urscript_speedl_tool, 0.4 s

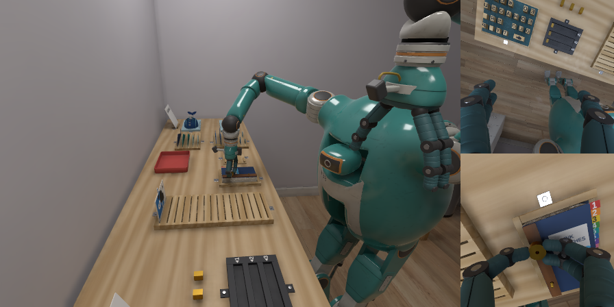R 6 534 991, 1 100 1, 20 -1 98, 16, tips 0 -19 129, 12 16 130, -12 14 131. L 266 174 380, 0 100 0, -34 0 94, 126, tips 0 75 145, 12 -74 147, -12 -74 147. Base. Camera 580, 0 40 92, 100 0 0

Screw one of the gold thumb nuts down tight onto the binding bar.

speedl(in_tool([0.002, -0.004, 0.000, -0.01, -0.02, 2.11]), a=5) # right
rq_move(251) # right
set_thumb([0.000, 0.000, 0.000]) # right
set_index([0.000, 0.000, 0.000]) # right
set_middle([0.000, 0.000, 0.000]) # right
speedl(in_tool([0.000, 0.000, 0.000, 0.00, 0.00, 0.00]), a=5) # left
rq_move(0) # left
set_thumb([0.000, 0.000, 0.000]) # left
set_index([0.000, 0.000, 0.000]) # left
set_middle([0.000, 0.000, 0.000]) # left
set_base([0.000, 0.000, 0.000])
